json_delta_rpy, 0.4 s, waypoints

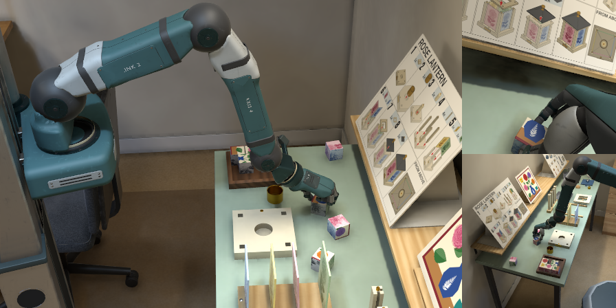R 636 -78 40, 25 31 -92, 78 -62 1, 23, tips 16 19 124, 15 70 126, 7 44 69. Base. Camera 107 -1202 1129, 20 77 -60, 96 -29 -4

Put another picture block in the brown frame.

{"arm": {"position": {"x": 0.9, "y": 1.2, "z": 4.0}, "rotation": {"roll": -3.5, "pitch": 3.4, "yaw": 4.8}, "grip": 0.08, "thumb": {"thumb_x": -1.9, "thumb_y": 5.0, "thumb_z": -0.9}, "index": {"index_x": 0.6, "index_y": -5.8, "index_z": -1.0}, "middle": {"middle_x": 0.0, "middle_y": 0.7, "middle_z": -0.5}}}
